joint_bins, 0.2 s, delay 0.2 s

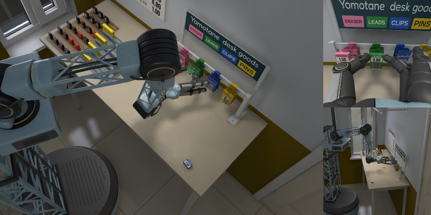R joints 20 69 14 121 -34 -88 75, 771 58 1028, 93 37 -3, 37 -93 -2, 36, tips 0 -32 176, 30 103 173, 0 28 178, -30 103 174. Torso joints 706. Base. Camera 303 -620 2087, 23 45 -86, 92 -39 4

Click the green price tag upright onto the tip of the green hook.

130 128 126 133 125 124 126 84 128 124 128 128 135 122 128 134 128 128 134 124 128 128 128 128
